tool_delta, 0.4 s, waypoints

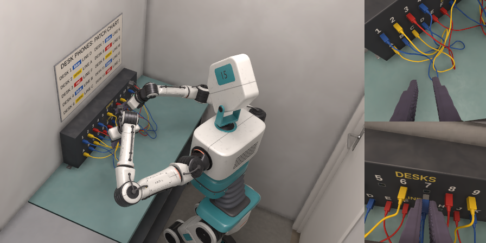R -181 1315 1540, -63 74 24, 37 0 93, 13. L -150 1258 1230, -23 91 34, 82 0 57, 28. Camera 1472, 8 66 75, 99 -12 0

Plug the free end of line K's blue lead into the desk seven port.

R502500503500500500487 L500500500
